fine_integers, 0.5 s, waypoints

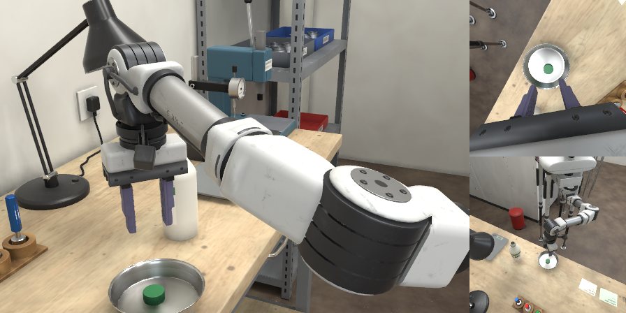R 710 -345 1059, 0 -1 -100, 100 5 0, 43. Camera 824 291 1410, -34 -86 -37, -93 37 0
70963,-34528,105898,21580,22737,-130,4342

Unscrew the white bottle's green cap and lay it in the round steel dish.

done
